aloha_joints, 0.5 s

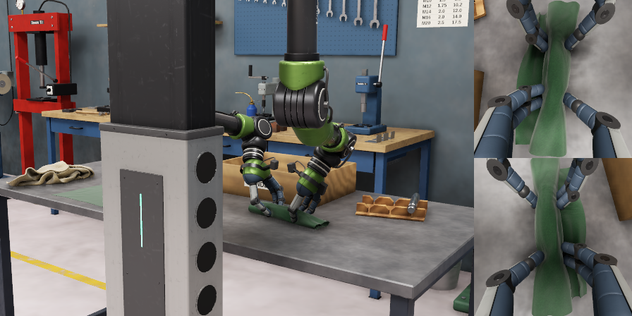R joints -13 -6 82 28 -101 6, 367 -55 22, 19 40 -89, 98 -9 17, 26, tips 0 -22 145, 12 21 146, -12 22 147. L joints -15 -2 77 25 -104 -1, 374 40 23, 11 -43 -89, -98 9 -16, 27, tips 0 22 145, 12 -21 146, -12 -22 146. Torso joints 839. Base. Camera -1011 -862 458, 79 59 -17, 60 -80 0
[-0.262, -0.028, 1.350, 0.431, -1.822, -0.025, 0.21, 0.000, 0.022, 0.145, 0.012, -0.021, 0.146, -0.012, -0.022, 0.146, -0.220, -0.109, 1.434, 0.494, -1.757, 0.107, 0.20, 0.000, -0.022, 0.145, 0.012, 0.021, 0.146, -0.012, 0.022, 0.147, 0.839, 0.000, 0.000, 0.000]

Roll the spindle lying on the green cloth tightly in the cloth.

[-0.318, -0.207, 1.518, 0.494, -1.813, 0.087, 0.21, 0.000, 0.022, 0.145, 0.012, -0.021, 0.146, -0.012, -0.020, 0.146, -0.278, -0.250, 1.553, 0.514, -1.781, 0.124, 0.20, 0.000, -0.021, 0.144, 0.012, 0.021, 0.147, -0.012, 0.020, 0.146, 0.839, 0.000, 0.000, 0.000]
